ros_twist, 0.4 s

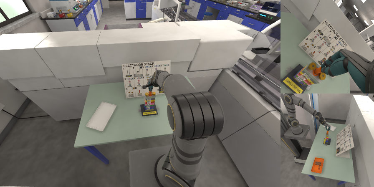R 505 9 246, 0 0 -100, 100 0 0, 0, tips 13 33 104, 20 43 106, 5 42 105. Base. Head -8 48. Camera 17 148 762, 66 -9 -74, -14 -99 0

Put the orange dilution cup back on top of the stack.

twist: {linear: {x: 0.000, y: -0.001, z: -0.019}, angular: {x: 0.00, y: 0.00, z: 0.00}}
gripper: {position: 0.000}
thumb: {thumb_x: 0.000, thumb_y: 0.005, thumb_z: -0.003}
index: {index_x: -0.001, index_y: -0.008, index_z: -0.001}
middle: {middle_x: 0.000, middle_y: -0.010, middle_z: -0.003}
cmd_vel: {linear: {x: 0.000, y: 0.000}, angular: {z: 0.000}}
head: {pan: 0.00, tilt: 0.00}
